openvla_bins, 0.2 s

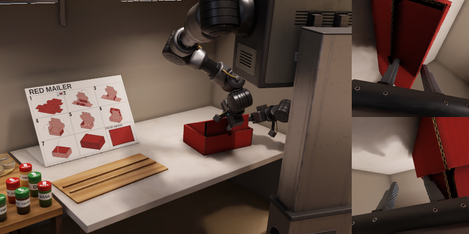R 317 9 1925, -61 16 77, -75 17 -63, 56. L 210 20 1789, -12 39 91, -33 -88 34, 47. Base. Camera 741, 5 -94 -34

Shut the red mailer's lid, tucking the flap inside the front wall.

128 128 128 128 128 128 130 129 133 128 130 128 129 107 128 128 128
